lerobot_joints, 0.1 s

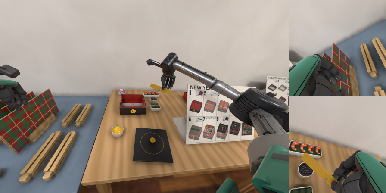R joints 102 69 -78 93 51 -90 73, 591 -466 170, 6 -6 -100, 60 -80 8, 0, tips 15 39 124, 21 54 126, 5 53 125, -13 49 122, -28 51 109. L joints 100 46 -77 87 65 -67 37, 674 199 160, 9 -2 -100, -99 10 -9, 18, tips 15 -31 124, 21 -64 126, 4 -63 125, -12 -64 122, -27 -66 109. Torso joints 185. Base. Head -31 21. Camera 171 -48 433, 71 -48 -51, -50 -86 10
{"right_j1.pos": 102.5, "right_j2.pos": 68.9, "right_j3.pos": -78.4, "right_j4.pos": 92.5, "right_j5.pos": 50.7, "right_j6.pos": -90.3, "right_j7.pos": 72.5, "right_grip.pos": 0, "right_thumb_x.pos": 15.0, "right_thumb_y.pos": 39.2, "right_thumb_z.pos": 124.1, "right_index_x.pos": 20.7, "right_index_y.pos": 54.0, "right_index_z.pos": 125.6, "right_middle_x.pos": 4.5, "right_middle_y.pos": 53.3, "right_middle_z.pos": 125.0, "right_ring_x.pos": -13.1, "right_ring_y.pos": 49.1, "right_ring_z.pos": 121.7, "right_little_x.pos": -28.0, "right_little_y.pos": 51.2, "right_little_z.pos": 108.9, "left_j1.pos": 100.5, "left_j2.pos": 46.3, "left_j3.pos": -77.3, "left_j4.pos": 86.7, "left_j5.pos": 64.7, "left_j6.pos": -66.9, "left_j7.pos": 37.2, "left_grip.pos": 19, "left_thumb_x.pos": 15.2, "left_thumb_y.pos": -30.5, "left_thumb_z.pos": 124.1, "left_index_x.pos": 20.5, "left_index_y.pos": -63.7, "left_index_z.pos": 125.7, "left_middle_x.pos": 3.6, "left_middle_y.pos": -63.4, "left_middle_z.pos": 125.3, "left_ring_x.pos": -12.4, "left_ring_y.pos": -64.0, "left_ring_z.pos": 121.8, "left_little_x.pos": -27.4, "left_little_y.pos": -66.0, "left_little_z.pos": 109.4, "t1.pos": 184.6, "forward.pos": 0.0, "left.pos": 0.0, "turn_left.pos": 0.0, "pan.pos": -30.7, "tilt.pos": 21.0}

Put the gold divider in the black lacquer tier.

{"right_j1.pos": 100.8, "right_j2.pos": 58.3, "right_j3.pos": -79.1, "right_j4.pos": 88.6, "right_j5.pos": 46.7, "right_j6.pos": -98.4, "right_j7.pos": 85.4, "right_grip.pos": 0, "right_thumb_x.pos": 14.1, "right_thumb_y.pos": 53.3, "right_thumb_z.pos": 119.1, "right_index_x.pos": 20.0, "right_index_y.pos": 42.5, "right_index_z.pos": 120.9, "right_middle_x.pos": 4.6, "right_middle_y.pos": 53.0, "right_middle_z.pos": 124.8, "right_ring_x.pos": -12.3, "right_ring_y.pos": 45.6, "right_ring_z.pos": 120.1, "right_little_x.pos": -27.8, "right_little_y.pos": 51.1, "right_little_z.pos": 108.9, "left_j1.pos": 100.4, "left_j2.pos": 46.3, "left_j3.pos": -77.3, "left_j4.pos": 86.6, "left_j5.pos": 64.8, "left_j6.pos": -66.8, "left_j7.pos": 37.1, "left_grip.pos": 19, "left_thumb_x.pos": 15.1, "left_thumb_y.pos": -30.5, "left_thumb_z.pos": 124.1, "left_index_x.pos": 20.5, "left_index_y.pos": -64.0, "left_index_z.pos": 125.0, "left_middle_x.pos": 3.6, "left_middle_y.pos": -63.4, "left_middle_z.pos": 125.3, "left_ring_x.pos": -12.4, "left_ring_y.pos": -64.1, "left_ring_z.pos": 121.8, "left_little_x.pos": -27.7, "left_little_y.pos": -66.4, "left_little_z.pos": 109.4, "t1.pos": 184.7, "forward.pos": 0.0, "left.pos": 0.2, "turn_left.pos": 0.0, "pan.pos": -30.6, "tilt.pos": 21.0}
